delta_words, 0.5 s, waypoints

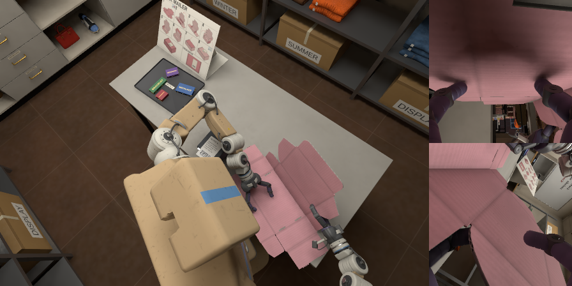R 295 1020 169, -37 18 91, -49 -87 -2, 49, tips 0 -33 131, 0 32 131. L 110 1109 203, 44 69 -58, 79 0 61, 79, tips 0 48 146, 0 -48 147. Base. Camera 1125, -8 91 40, 100 9 0

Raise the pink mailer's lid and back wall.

R right 43 down 21 near 1 tipnear 11 cw 3 tipleft 6 close 1t500501500i500500500 L right 17 up 18 away 6 tipaway 1 ccw 3 tipleft 3 open 47t500530499i500466498 B500500500
